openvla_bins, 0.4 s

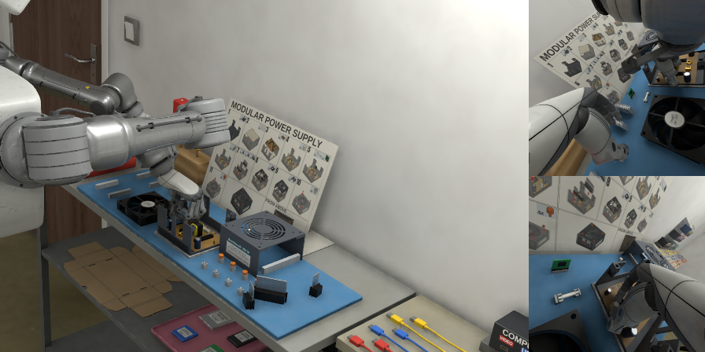R -207 118 1886, -9 91 40, 97 18 -18, 0, tips 18 39 122, 19 63 124, 7 48 71, -11 46 63. L -307 -33 2012, -9 91 40, -99 -6 -9, 44, tips 14 -21 134, 25 -81 135, 7 -81 136, -11 -43 71. Base. Camera 922, 9 -91 -41

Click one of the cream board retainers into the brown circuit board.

128 130 129 128 128 128 0 128 128 128 128 128 128 128 128 128 128 128 128 128 128 128 128 128 128 108 128 128 128 128 128 128 128 128 128 128 128 128 128 128 128
